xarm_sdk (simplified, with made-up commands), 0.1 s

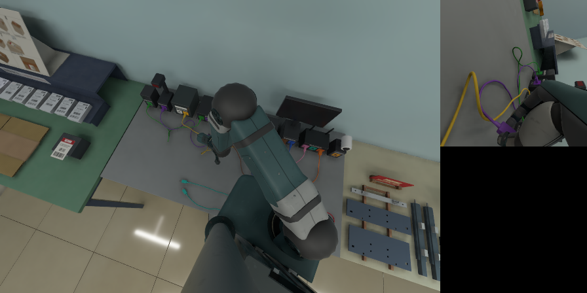R 281 459 57, 54 12 -83, -21 98 1, 4, tips 16 32 125, 16 59 126, 7 45 64. Base. Head 31 69. Camera -12 202 903, 31 19 -93, 52 -85 0
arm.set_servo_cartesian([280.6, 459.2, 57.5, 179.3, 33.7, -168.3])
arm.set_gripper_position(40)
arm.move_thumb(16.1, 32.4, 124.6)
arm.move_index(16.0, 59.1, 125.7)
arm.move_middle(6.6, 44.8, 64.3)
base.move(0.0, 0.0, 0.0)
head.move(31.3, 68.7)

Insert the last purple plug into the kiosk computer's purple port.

arm.set_servo_cartesian([285.4, 457.0, 48.1, 179.7, 34.4, -167.8])
arm.set_gripper_position(0)
arm.move_thumb(16.8, 39.5, 122.6)
arm.move_index(17.0, 52.0, 123.5)
arm.move_middle(6.5, 44.9, 63.9)
